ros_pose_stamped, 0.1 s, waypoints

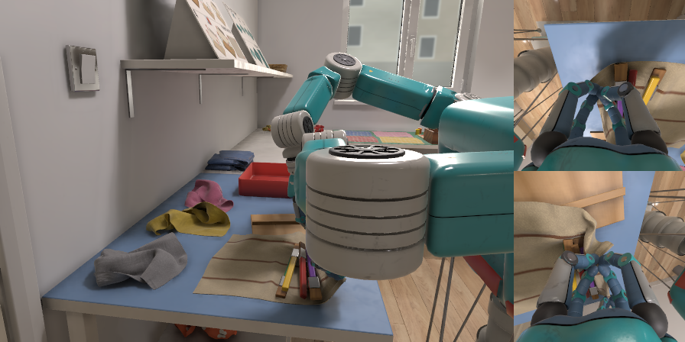R 397 -59 71, -27 1 -96, -68 71 20, 0, tips 0 -9 120, 6 0 118, 0 4 117, -7 0 119. L 365 90 48, -12 0 -99, 70 70 -8, 0, tips 0 2 117, 7 0 120, 0 -10 121, -7 0 120. Base. Camera 398 663 371, 17 -95 -24, -98 -18 0
right_pose: {position: {x: 0.3970, y: -0.0587, z: 0.0706}, orientation: {x: 0.379, y: -0.915, z: -0.055, w: 0.125}}
right_gripper: {position: 0.0005}
right_thumb: {thumb_x: 0.0000, thumb_y: -0.0095, thumb_z: 0.1198}
right_index: {index_x: 0.0062, index_y: 0.0000, index_z: 0.1183}
right_middle: {middle_x: 0.0000, middle_y: 0.0044, middle_z: 0.1174}
right_ring: {ring_x: -0.0071, ring_y: 0.0000, ring_z: 0.1191}
left_pose: {position: {x: 0.3647, y: 0.0899, z: 0.0483}, orientation: {x: -0.384, y: -0.922, z: 0.022, w: 0.056}}
left_gripper: {position: 0.0000}
left_thumb: {thumb_x: 0.0000, thumb_y: 0.0025, thumb_z: 0.1168}
left_index: {index_x: 0.0071, index_y: 0.0000, index_z: 0.1200}
left_middle: {middle_x: 0.0000, middle_y: -0.0096, middle_z: 0.1209}
left_ring: {ring_x: -0.0069, ring_y: 0.0000, ring_z: 0.1202}
base: {forward: 0.0000, left: 0.0000, turn_left: 0.000}

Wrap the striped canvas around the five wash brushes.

right_pose: {position: {x: 0.4007, y: -0.0583, z: 0.0693}, orientation: {x: 0.379, y: -0.914, z: -0.058, w: 0.135}}
right_gripper: {position: 0.0000}
right_thumb: {thumb_x: 0.0000, thumb_y: 0.0052, thumb_z: 0.1104}
right_index: {index_x: -0.0127, index_y: 0.0000, index_z: 0.1050}
right_middle: {middle_x: 0.0000, middle_y: -0.0123, middle_z: 0.1052}
right_ring: {ring_x: 0.0137, ring_y: 0.0000, ring_z: 0.1037}
left_pose: {position: {x: 0.3687, y: 0.0942, z: 0.0519}, orientation: {x: -0.383, y: -0.920, z: 0.028, w: 0.071}}
left_thumb: {thumb_x: 0.0000, thumb_y: -0.0056, thumb_z: 0.1112}
left_index: {index_x: -0.0158, index_y: 0.0000, index_z: 0.1026}
left_middle: {middle_x: 0.0000, middle_y: 0.0164, middle_z: 0.1024}
left_ring: {ring_x: 0.0161, ring_y: 0.0000, ring_z: 0.1028}
base: {forward: -0.0002, left: 0.0000, turn_left: 0.000}
